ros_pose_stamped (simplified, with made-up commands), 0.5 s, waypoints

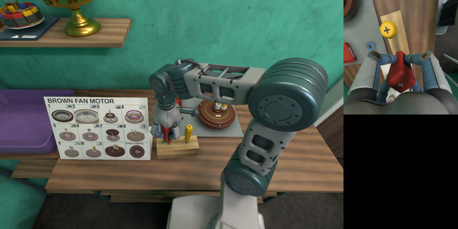R 376 253 996, 0 0 -100, -71 71 0, 36, tips 0 -27 157, 28 0 157, 0 28 157, -28 0 157. Base. Head 9 51. Camera 16 176 1555, 62 10 -78, 16 -99 0
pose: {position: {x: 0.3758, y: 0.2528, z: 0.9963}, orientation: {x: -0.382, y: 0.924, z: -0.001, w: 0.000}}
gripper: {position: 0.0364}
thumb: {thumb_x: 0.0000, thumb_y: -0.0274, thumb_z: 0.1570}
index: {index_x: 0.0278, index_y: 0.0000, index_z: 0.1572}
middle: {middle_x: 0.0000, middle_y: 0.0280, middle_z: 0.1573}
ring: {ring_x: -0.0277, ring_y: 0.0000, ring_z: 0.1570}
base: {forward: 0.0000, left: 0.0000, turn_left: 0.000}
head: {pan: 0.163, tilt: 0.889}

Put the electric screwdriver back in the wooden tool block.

pose: {position: {x: 0.3751, y: 0.2523, z: 0.9921}, orientation: {x: -0.381, y: 0.924, z: 0.000, w: 0.001}}
gripper: {position: 0.0227}
thumb: {thumb_x: 0.0000, thumb_y: -0.0265, thumb_z: 0.1562}
index: {index_x: 0.0263, index_y: 0.0000, index_z: 0.1566}
middle: {middle_x: 0.0000, middle_y: 0.0266, middle_z: 0.1566}
ring: {ring_x: -0.0263, ring_y: 0.0000, ring_z: 0.1562}
head: {pan: 0.161, tilt: 0.888}
